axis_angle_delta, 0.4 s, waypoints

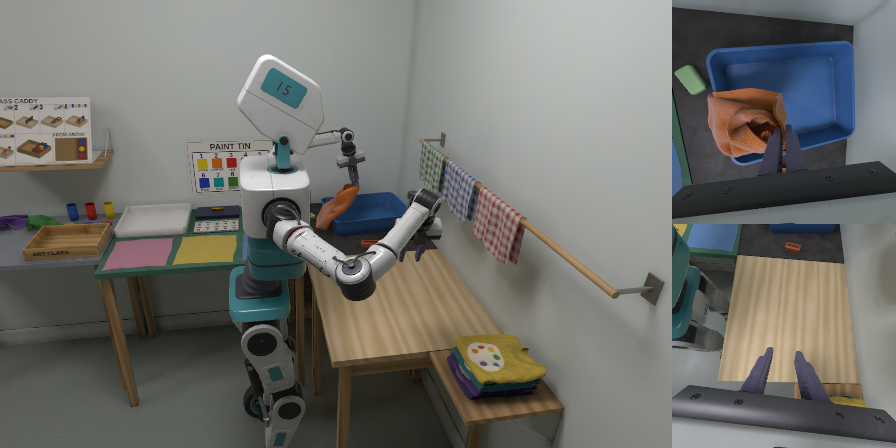R 437 -239 311, 5 43 -90, 99 -11 0, 40. L 466 618 215, 23 3 -97, 97 10 23, 6. Base. Camera -33 -1416 1024, 18 88 -44, 98 -18 2

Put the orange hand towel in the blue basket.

right position: 0.0 0.0 0.0
left position: 5.0 0.5 -1.8; rotation: 0.08 -1.00 0.00 10.9
base: 0.0 0.0 0.0
